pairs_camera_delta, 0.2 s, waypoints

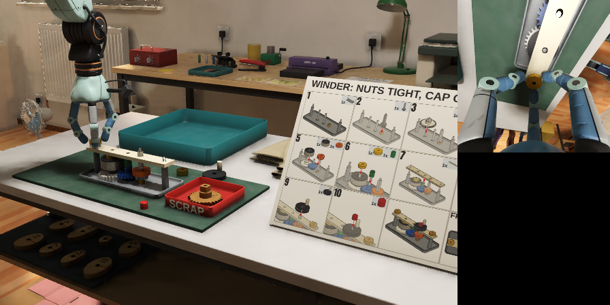R -312 -34 1277, 1 95 31, -70 23 -67, 34, tips 0 -25 147, 22 13 147, -22 13 147. Base. Camera 460, -1 -95 -31

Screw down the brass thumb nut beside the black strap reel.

position x=+0 y=+1 z=+0 rotation rx=-0.1 ry=-7.3 rz=-2.4 grip=-10 thumb thumb_x=+0 thumb_y=+6 thumb_z=+0 index index_x=-4 index_y=-2 index_z=+0 middle middle_x=+5 middle_y=-3 middle_z=+0 | base forward=+0 left=+0 turn_left=+0.0
